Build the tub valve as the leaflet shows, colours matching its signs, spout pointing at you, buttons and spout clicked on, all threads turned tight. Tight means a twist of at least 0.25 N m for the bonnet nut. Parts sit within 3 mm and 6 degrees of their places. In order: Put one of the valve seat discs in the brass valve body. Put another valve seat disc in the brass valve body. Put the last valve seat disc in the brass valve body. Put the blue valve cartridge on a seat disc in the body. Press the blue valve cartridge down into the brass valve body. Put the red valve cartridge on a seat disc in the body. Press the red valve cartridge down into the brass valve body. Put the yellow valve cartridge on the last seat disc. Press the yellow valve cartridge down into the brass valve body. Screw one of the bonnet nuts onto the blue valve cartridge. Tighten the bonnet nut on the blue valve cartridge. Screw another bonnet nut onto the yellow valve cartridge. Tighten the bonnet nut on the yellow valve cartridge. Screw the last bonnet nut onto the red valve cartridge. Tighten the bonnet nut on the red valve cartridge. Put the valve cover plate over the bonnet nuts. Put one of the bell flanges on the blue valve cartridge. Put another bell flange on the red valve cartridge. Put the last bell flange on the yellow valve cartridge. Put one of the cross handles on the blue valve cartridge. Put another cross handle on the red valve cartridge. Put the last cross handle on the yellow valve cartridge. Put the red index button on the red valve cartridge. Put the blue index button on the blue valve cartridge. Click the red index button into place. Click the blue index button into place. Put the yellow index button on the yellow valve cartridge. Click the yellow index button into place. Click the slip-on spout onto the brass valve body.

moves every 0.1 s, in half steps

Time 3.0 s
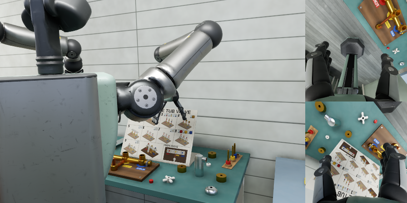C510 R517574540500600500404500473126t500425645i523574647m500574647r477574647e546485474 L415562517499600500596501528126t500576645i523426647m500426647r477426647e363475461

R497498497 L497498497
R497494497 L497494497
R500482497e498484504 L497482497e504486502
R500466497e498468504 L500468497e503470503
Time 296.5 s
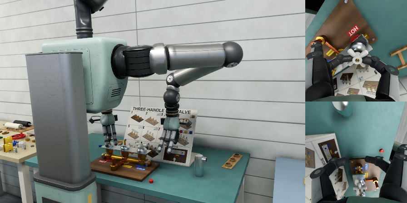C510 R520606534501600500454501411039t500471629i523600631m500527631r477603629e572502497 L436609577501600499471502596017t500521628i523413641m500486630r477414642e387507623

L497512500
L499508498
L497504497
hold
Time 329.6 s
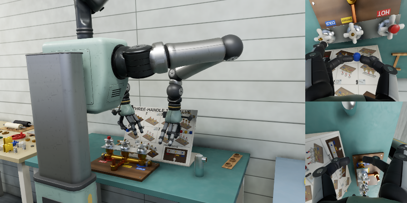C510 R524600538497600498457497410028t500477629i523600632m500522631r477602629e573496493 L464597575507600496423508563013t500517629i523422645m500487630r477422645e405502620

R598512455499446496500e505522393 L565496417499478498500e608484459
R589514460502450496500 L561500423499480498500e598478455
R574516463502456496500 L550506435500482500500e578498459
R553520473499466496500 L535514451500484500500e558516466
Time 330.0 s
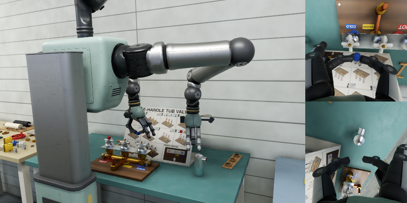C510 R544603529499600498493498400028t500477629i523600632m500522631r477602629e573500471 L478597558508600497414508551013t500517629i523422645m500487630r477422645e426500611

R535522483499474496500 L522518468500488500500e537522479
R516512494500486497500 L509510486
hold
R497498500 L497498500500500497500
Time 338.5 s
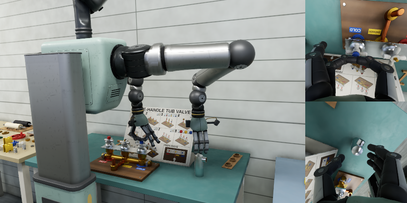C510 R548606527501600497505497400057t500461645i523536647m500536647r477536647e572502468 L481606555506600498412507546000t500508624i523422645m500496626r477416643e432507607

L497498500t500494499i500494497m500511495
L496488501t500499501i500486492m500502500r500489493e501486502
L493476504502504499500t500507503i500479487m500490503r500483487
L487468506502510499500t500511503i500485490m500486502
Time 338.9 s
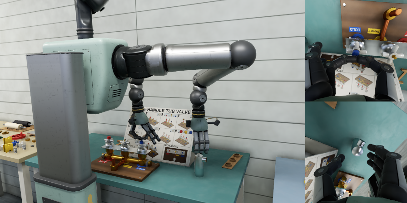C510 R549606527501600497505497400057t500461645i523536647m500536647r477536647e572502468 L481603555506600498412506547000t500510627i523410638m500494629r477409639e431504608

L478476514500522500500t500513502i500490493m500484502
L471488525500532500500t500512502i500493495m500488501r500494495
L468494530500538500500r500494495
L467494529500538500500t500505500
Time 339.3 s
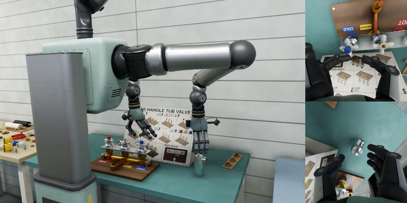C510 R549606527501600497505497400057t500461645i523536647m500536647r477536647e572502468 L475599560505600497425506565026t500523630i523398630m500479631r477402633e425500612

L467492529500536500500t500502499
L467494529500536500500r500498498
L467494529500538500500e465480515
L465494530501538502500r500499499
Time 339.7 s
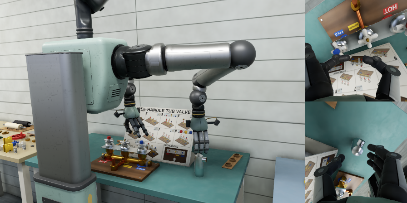C510 R549606527501600497505497400057t500461645i523536647m500536647r477536647e572502468 L468598566504600495446506584029t500524629i523397629m500478631r477399631e416497616

L469494532500538500500r500498498
L469496532500536500500r500497497
L468496533500536500500
L468496533500538500500
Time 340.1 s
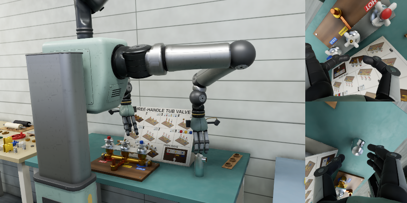C510 R549606527501600497505497400057t500461645i523536647m500536647r477536647e572502468 L462597573502600494471506596029t500525629i523397629m500478631r477399631e408494618

L468496533502538499500
L468496533503538500500
L469496535501538502500
L470498536500538500500e467484505
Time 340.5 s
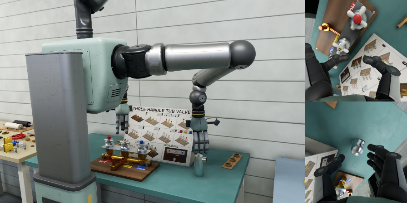C510 R549606527501600497505497400057t500461645i523536647m500536647r477536647e572502468 L455596581499600494500506600029t500525629i523397629m500478631r477399631e400491620

L470498539500538500500
L470498542500538500500
L471500543500536500500
L473500548500536500500
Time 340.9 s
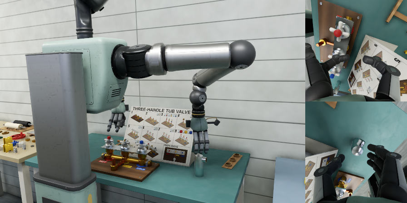C510 R549606527501600497505497400057t500461645i523536647m500536647r477536647e572502468 L449596590498600494527506596029t500525629i523397629m500478631r477399631e392488621

L474500552502538499500
L473502555503538500500
L474504568501538502500
L477506578500536500500e482490497
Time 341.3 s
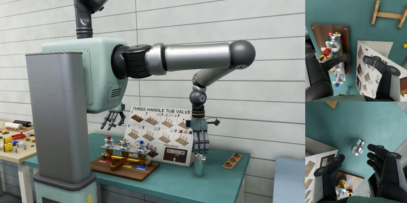C510 R549606527501600497505497400057t500461645i523536647m500536647r477536647e572502468 L444597603496600495553506584029t500525629i523397629m500478631r477399631e385487621

L485510587500530500500
L492514594500522500500
L500520601500508500500
L507524603501494502500
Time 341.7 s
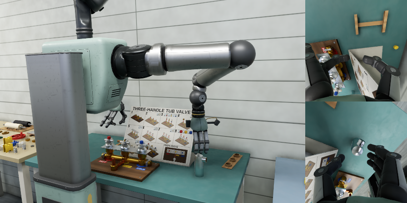C510 R549606527501600497505497400057t500461645i523536647m500536647r477536647e572502468 L442600623495600495566507575029t500525629i523397629m500478631r477399631e384487621

L516524592501482502500e522546507
L523524578500470500500e531546505
L521522564500464500500e531534502
L523518551502462499500
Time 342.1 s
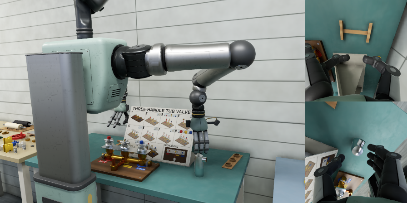C510 R549606527501600497505497400057t500461645i523536647m500536647r477536647e572502468 L447605641495600493550508586029t500525629i523397629m500478631r477399631e390495622

L520516538502462499500
L519514531502464499500
L518514527503462500500
L517514522500462500500
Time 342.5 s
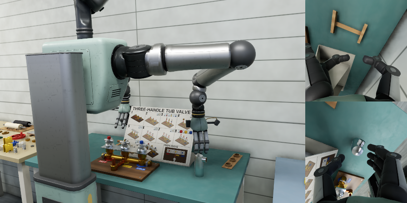C510 R549606527501600497505497400057t500461645i523536647m500536647r477536647e572502468 L451609649497600493523508597029t500525629i523397629m500478631r477399631e395501622

L517512520500464500500
L517510517502464499500
L517510514502462499500
L516510512500462500500
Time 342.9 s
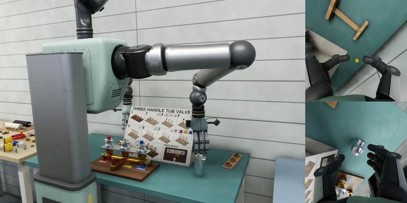C510 R549606527501600497505497400057t500461645i523536647m500536647r477536647e572502468 L456611653500600492495508600029t500525629i523397629m500478631r477399631e399506621

L518510511500462500500
L519510510502462499500
L517510507502462499500
L518508506502462499500
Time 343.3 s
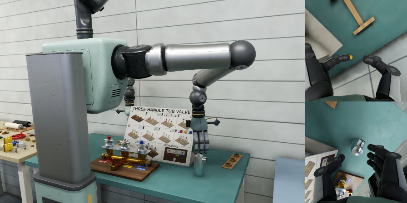C510 R549606527501600497505497400057t500461645i523536647m500536647r477536647e572502468 L460614655502600493467507594029t500525629i523397629m500478631r477399631e403511620

L518510503500462500500
L520512501500464500500
L521512500502464499500
L521512500502462499500
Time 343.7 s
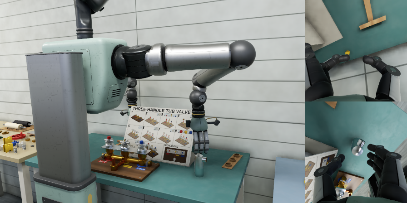C510 R549606527501600497505497400057t500461645i523536647m500536647r477536647e572502468 L465617656504600494442507581029t500525629i523397629m500478631r477399631e407515619

L523512499499462498500
L523514496499464498500
L526514496502462499500
L526518493502462499500
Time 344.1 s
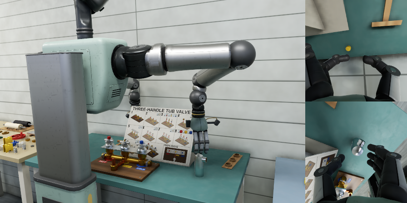C510 R549606527501600497505497400057t500461645i523536647m500536647r477536647e572502468 L471620656506600495422508561029t500525629i523397629m500478631r477399631e412520616

L529518494502464499500
L529518491500468500500
L519510494500480500500
hold
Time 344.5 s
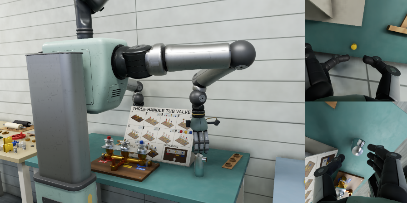C510 R549606527501600497505497400057t500461645i523536647m500536647r477536647e572502468 L478624655507600497410508543029t500525629i523397629m500478631r477399631e419524613

L496498498
hold
hold
hold
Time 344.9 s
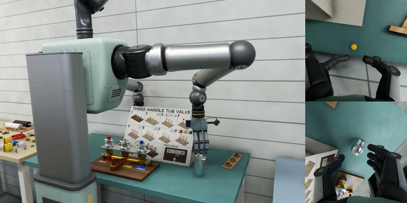C510 R548606527501600497505497400057t500461645i523536647m500536647r477536647e572502468 L477624655507600497410508542029t500525629i523397629m500478631r477399631e419524613

hold
hold
hold
L506504495500490500500
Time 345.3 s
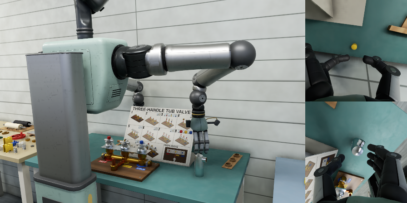C510 R549606527501600497505497400057t500461645i523536647m500536647r477536647e572502468 L478624655507600497409508542029t500525629i523397629m500478631r477399631e419524613

L516510491500482500500
L513508491500486500500
hold
hold
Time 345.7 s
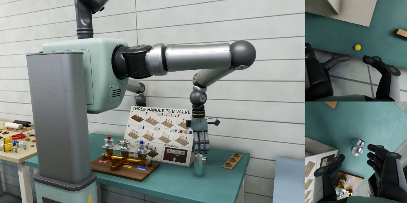C510 R549606527501600497505497400057t500461645i523536647m500536647r477536647e572502468 L481625654507600498406508534029t500525629i523397629m500478631r477399631e423526610

hold
hold
hold
L497498497
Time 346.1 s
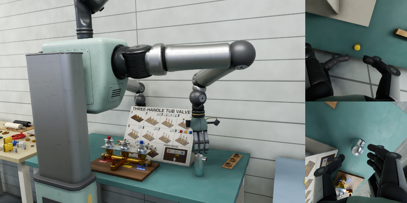C510 R549606527501600497505497400057t500461645i523536647m500536647r477536647e572502468 L480625654507600498406508534029t500525629i523397629m500478631r477399631e423526610

hold
hold
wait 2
L495498497
hold
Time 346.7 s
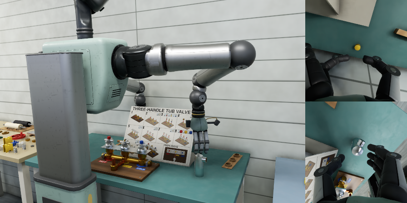C510 R549606527501600497505497400057t500461645i523536647m500536647r477536647e572502468 L480625654507600498406508534029t500525629i523397629m500478631r477399631e423526610

hold
hold
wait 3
L496518495
L496538493502500499500
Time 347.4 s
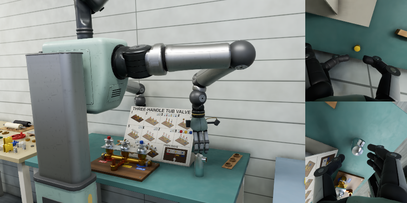C510 R549606527501600497505497400057t500461645i523536647m500536647r477536647e572502468 L480629654507600498406508534029t500525629i523397629m500478631r477399631e424527609

L496546493
L495546494t500498500m500502499r500498498e536534466
L496538495t500495500m500506499e540530460
L496522495t500491500m500505500
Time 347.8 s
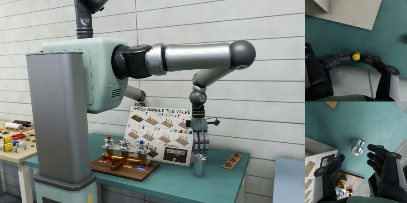C510 R549606527501600497505497400057t500461645i523536647m500536647r477536647e572502468 L480638653508600498406508534024t500522629i523397629m500481630r477400632e429533603

L497508497t500491500m500505500
Lt500497500m500505500
Lt500501500m500502500
Lt500499498i500502501m500508496r500499499
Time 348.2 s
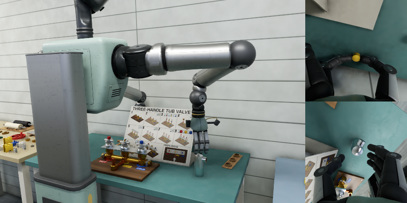C510 R549606527501600497505497400057t500461645i523536647m500536647r477536647e572502468 L481638654508600499406508534017t500518629i523397629m500484631r477400632e432535601

Lt500492494i500504504m500516490r500501501
Lt500487492i500506505m500521486r500505504
Li500506505m500519488r500506505
Lt500486493i500506505m500520489r500507505
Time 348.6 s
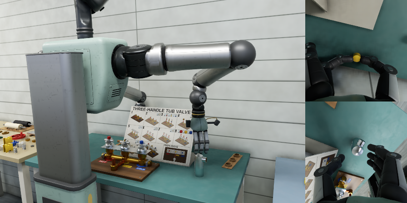C510 R549606527501600497505497400057t500461645i523536647m500536647r477536647e572502468 L481638654508600499406508534012t500517627i523404635m500487629r477405636e432535601

Li500506505r500506504
Li500507505r500505503
Lr500505503
Lt500488493r500506503
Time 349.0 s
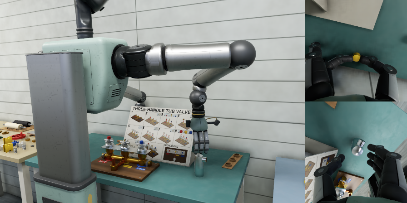C510 R549606527501600497505497400057t500461645i523536647m500536647r477536647e572502468 L481638654508600499406508534012t500516628i523411640m500486630r477412640e432535601

L493492495i500503502m500520488r500506503
L493484495t500489493i500503502m500519489r500506503e484488519
L493474495r500506503e474478528
L496468495t500489494r500505502e474474528
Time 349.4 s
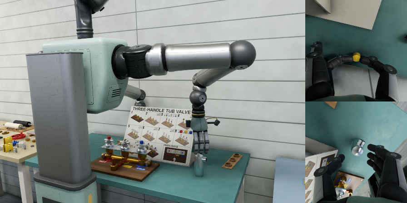C510 R549606527501600497505497400057t500461645i523536647m500536647r477536647e572502468 L481635653508600499406508534012t500516628i523414642m500486630r477419644e428532605

L496462495r500504502e478474524
L496466495
L495478497
hold
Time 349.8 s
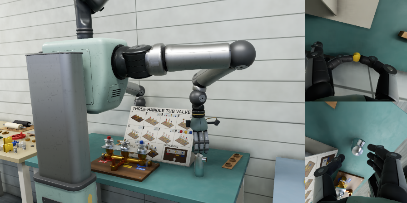C510 R549606527501600497505497400057t500461645i523536647m500536647r477536647e572502468 L480630653508600499406508534012t500516628i523414642m500486630r477422645e423527610

Lm500518490
L496498498
L493496498
L480488501500506500500
L466478506500510500500
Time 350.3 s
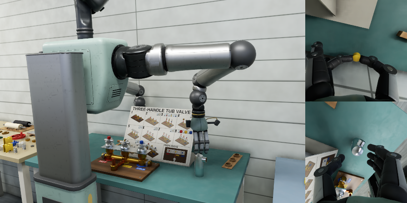C510 R549606527501600497505497400057t500461645i523536647m500536647r477536647e572502468 L479629653508600499407508536012t500516628i523414642m500486630r477422645e421527611

L455472510499516498500
L451470511499520498500
L451468508500528500500
L454470502500534500500
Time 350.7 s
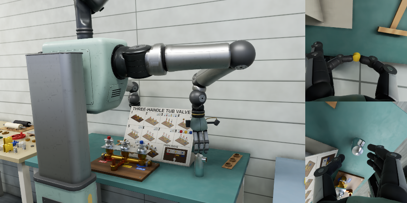C510 R548606527501600497505497400057t500461645i523536647m500536647r477536647e572502468 L469623656507600497414508550012t500516628i523414642m500486630r477422645e409521617

L460470500500536500500
L465474499500538500500
L470478496498538501500
L471480494498538501500
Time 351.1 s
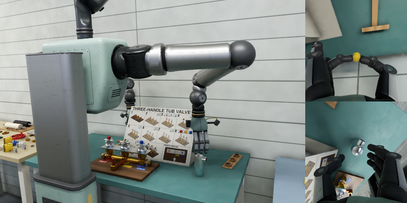C510 R549606527501600497505497400057t500461645i523536647m500536647r477536647e572502468 L462618656506600495431508572012t500516628i523414642m500486630r477422645e402516620

L474480491500538500500
L474480491500538500500
L475480487500538500500e488474505
L477482486501536502500e491470502
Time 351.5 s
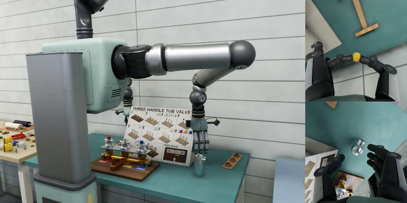C510 R549606527501600497505497400057t500461645i523536647m500536647r477536647e572502468 L457614654504600494454508589012t500516628i523414642m500486630r477422645e397510622

L478482484500536500500e490476504
L479482481500536500500
L476480478500538500500
L476480476500538500500
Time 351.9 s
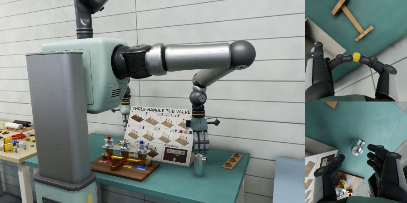C510 R549606527501600497505497400057t500461645i523536647m500536647r477536647e572502468 L453610650502600493481507598012t500516628i523414642m500486630r477422645e393505623

L476480473500536500500
L475480466501538502500
L475478459500538500500
L474476449500536500500
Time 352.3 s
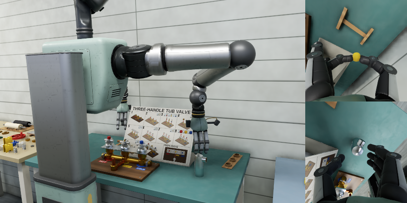C510 R549606527501600497505497400057t500461645i523536647m500536647r477536647e572502468 L448606643500600493509507599012t500516628i523414642m500486630r477422645e387499623

L473474436502532499500
L473472420502528499500
L478470408500518500500e469474498
L485472397500506500500e482480497
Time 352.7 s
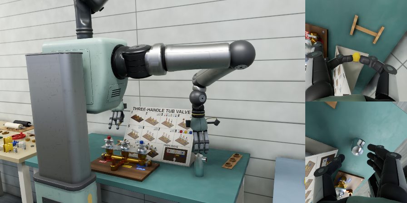C510 R548606527501600497505497400057t500461645i523536647m500536647r477536647e572502468 L443600627499600495529505596012t500516628i523414642m500486630r477422645e379494622

L491476392500494500500e493490498
L498482391499486498500e504496499
L505488393499480498500
L512492397500474500500
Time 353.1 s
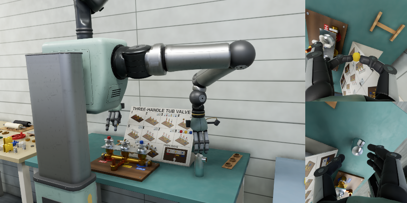C510 R548606527501600497505497400057t500461645i523536647m500536647r477536647e572503468 L443597603500600496520504598012t500516628i523414642m500486630r477422645e379492622

L518496402500470500500
L524502405497468500500
L531508407497464500500
L535510412499464498500
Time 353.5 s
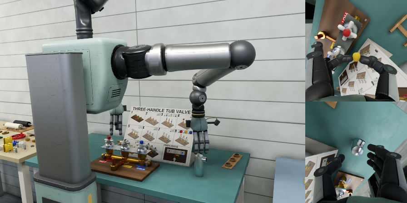C510 R549606527501600497505497400057t500461645i523536647m500536647r477536647e572502468 L449597583501600496496504600012t500516628i523414642m500486630r477422645e392496622

L537510420499466498500
L535510433498470501500e576514484
Re502504499 L528510450498476501500
L520508465499482498500
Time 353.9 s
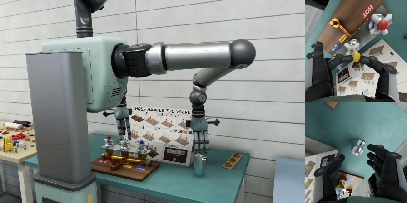C510 R549606527501600497505497400057t500461645i523536647m500536647r477536647e572502468 L457600568502600496475504597012t500516628i523414642m500486630r477422645e408500619

R496498498 L509504479500490497500
hold
L496500498500500500500
hold
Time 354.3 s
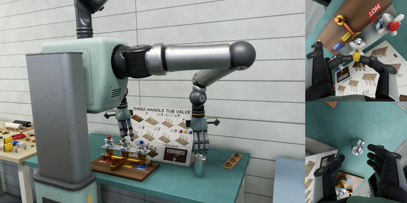C510 R548606527501600497505497400057t500461645i523536647m500536647r477536647e572503468 L459600566503600496470504595012t500516628i523414642m500486630r477422645e411501618

hold
L497498500
L497498500
hold
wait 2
